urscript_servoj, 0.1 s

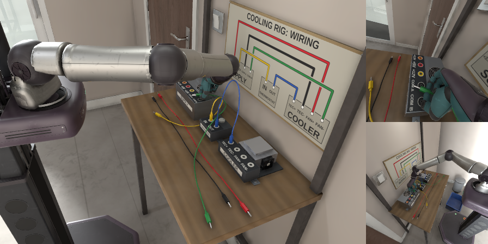R joints 23 87 67 65 -34 55 -50, 590 199 81, -32 8 -95, 26 97 0, 0, tips 18 35 105, 19 57 107, 6 43 67, -10 40 60, -21 39 54. Torso joints 817. Base. Camera 269 -743 660, 20 79 -58, 97 -25 0
servoj([0.4086, 1.5135, 1.1618, 1.1418, -0.5858, 0.9649, -0.8755])
rq_move(254)
set_thumb([0.018, 0.035, 0.105])
set_index([0.019, 0.057, 0.107])
set_middle([0.006, 0.043, 0.067])
set_ring([-0.010, 0.040, 0.060])
set_little([-0.021, 0.039, 0.054])
set_torso([0.817])
set_base([0.000, 0.000, 0.0000])

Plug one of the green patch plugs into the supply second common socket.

servoj([0.4292, 1.4827, 1.1558, 1.1987, -0.6083, 0.9126, -0.8685])
rq_move(255)
set_thumb([0.019, 0.047, 0.099])
set_index([0.021, 0.044, 0.100])
set_middle([0.006, 0.043, 0.064])
set_ring([-0.010, 0.040, 0.058])
set_little([-0.021, 0.040, 0.052])
set_base([0.000, 0.000, -0.0001])
